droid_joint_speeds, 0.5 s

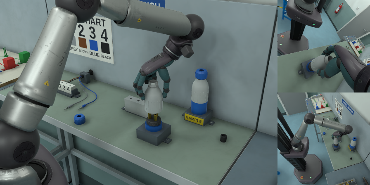R joints -11 38 -18 72 28 105 -154, 503 50 160, 0 0 -100, -83 56 0, 52, tips 15 12 124, 24 79 125, 7 80 125, -10 42 56, -22 42 51. Torso joints 590. Base. Camera -33 -617 604, 52 72 -45, 80 -60 -3

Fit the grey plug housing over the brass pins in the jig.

[0.01, 0.01, 0.01, 0.01, 0.00, -0.02, -0.01, 0.60, 0.000, 0.000, 0.000, 0.000, 0.000, 0.000, 0.000, 0.000, 0.000, 0.000, 0.000, 0.000, 0.000, 0.000, 0.000, 0.000, 0.000, 0.000, 0.000]
